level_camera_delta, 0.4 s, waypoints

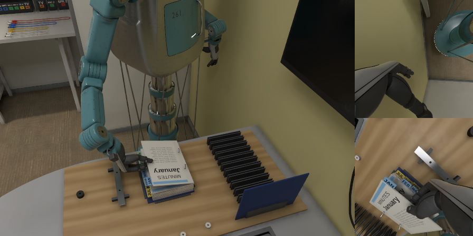R -88 745 612, 93 28 26, -28 96 -5, 0, tips 16 39 124, 21 53 126, 4 54 125. L 152 704 1314, -53 59 61, -65 -74 15, 96, tips 15 12 123, 21 -106 124, 4 -106 125. Base. Camera 1592, 1 66 75, 100 -2 0

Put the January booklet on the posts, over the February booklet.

R499502500496500512500t500504499i500497499m500499499 L500500500
